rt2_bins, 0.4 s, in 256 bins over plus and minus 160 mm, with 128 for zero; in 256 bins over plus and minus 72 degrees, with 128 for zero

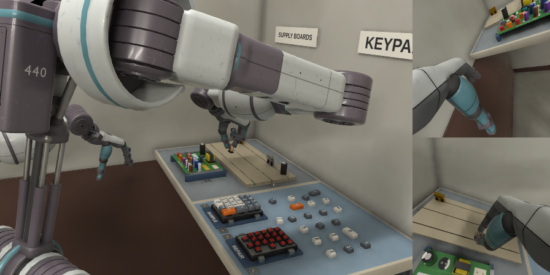R 660 -24 96, 17 19 -97, 75 -66 1, 0, tips 21 43 153, 24 71 155, 9 54 81. L 425 338 -13, 5 2 -100, -100 2 -5, 119, tips 21 14 152, 30 -130 154, 6 -130 154. Base. Camera -409 -621 528, 79 52 -32, 56 -83 2

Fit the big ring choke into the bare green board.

0 79 139 116 128 128 127 254 128 128 128 128 128 128 128 129 126 128 128 128 128 128 128 0 128 128 128 128 128 128 128 128 128 128 128 128
